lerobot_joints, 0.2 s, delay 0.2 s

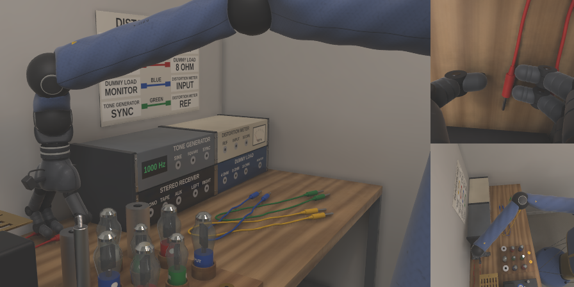R joints 101 -2 -120 64 -67 22 142, 900 130 13, 0 0 -100, 96 28 0, 33, tips 0 -31 158, 15 25 160, -15 25 160. Torso joints 676. Base. Camera -6 528 403, 71 -68 -19, -69 -72 0
{"j1.pos": 100.9, "j2.pos": -2.1, "j3.pos": -119.9, "j4.pos": 64.3, "j5.pos": -66.7, "j6.pos": 22.4, "j7.pos": 142.2, "grip.pos": 22, "thumb_x.pos": 0.0, "thumb_y.pos": -31.0, "thumb_z.pos": 158.3, "index_x.pos": 15.2, "index_y.pos": 25.1, "index_z.pos": 159.7, "middle_x.pos": -15.2, "middle_y.pos": 24.6, "middle_z.pos": 159.9, "t1.pos": 676.5, "forward.pos": 0.0, "left.pos": 0.0, "turn_left.pos": 0.0}

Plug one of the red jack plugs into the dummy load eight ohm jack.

{"j1.pos": 99.8, "j2.pos": -2.9, "j3.pos": -120.2, "j4.pos": 62.3, "j5.pos": -66.3, "j6.pos": 21.9, "j7.pos": 142.1, "grip.pos": 11, "thumb_x.pos": 0.0, "thumb_y.pos": -22.3, "thumb_z.pos": 155.9, "index_x.pos": 15.2, "index_y.pos": 19.6, "index_z.pos": 158.3, "middle_x.pos": -15.2, "middle_y.pos": 19.5, "middle_z.pos": 158.0, "t1.pos": 676.5, "forward.pos": 0.0, "left.pos": 0.0, "turn_left.pos": 0.0}
